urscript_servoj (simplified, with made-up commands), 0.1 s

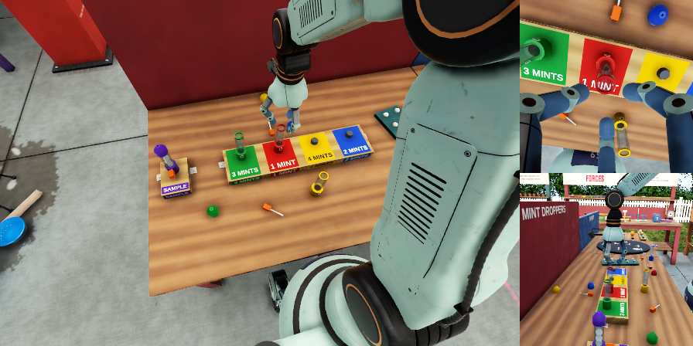R joints -3 15 110 -1 49 112, 437 24 181, 0 0 -100, -32 -95 0, 41, tips 0 -29 146, 25 14 147, -24 15 146. Torso joints 292. Base. Head -14 62. Camera 34 195 685, 45 -11 -88, -24 -97 0
servoj([-0.0557, 0.2626, 1.9140, -0.0104, 0.8482, 1.9547])
rq_move(182)
set_thumb([0.000, -0.029, 0.146])
set_index([0.025, 0.014, 0.147])
set_middle([-0.024, 0.015, 0.146])
set_torso([0.292])
set_base([0.000, 0.000, 0.0000])
set_head([-0.2446, 1.0832])

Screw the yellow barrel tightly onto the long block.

servoj([-0.0315, 0.1887, 1.9871, -0.0073, 0.8537, 1.5377])
rq_move(180)
set_thumb([0.000, -0.028, 0.147])
set_middle([-0.025, 0.015, 0.147])
set_base([0.000, 0.000, 0.0001])
set_head([-0.2421, 1.0835])
